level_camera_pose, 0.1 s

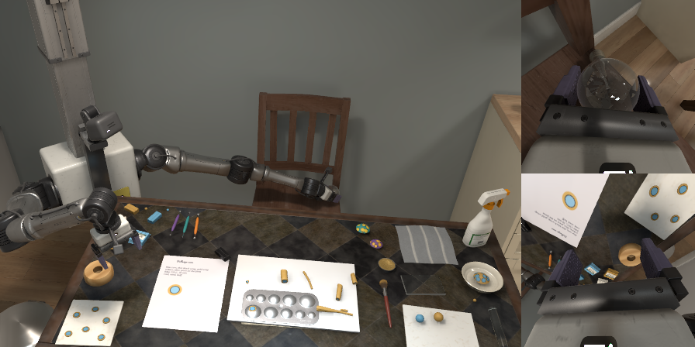R -373 1016 968, 16 99 -2, -78 11 -62, 94. L 365 1456 1788, 66 59 46, 57 0 -82, 79. Base. Camera 1946, 1 60 80, 100 -2 0
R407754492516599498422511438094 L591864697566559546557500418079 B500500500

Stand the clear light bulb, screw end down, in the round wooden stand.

L590863696566559546557500418073
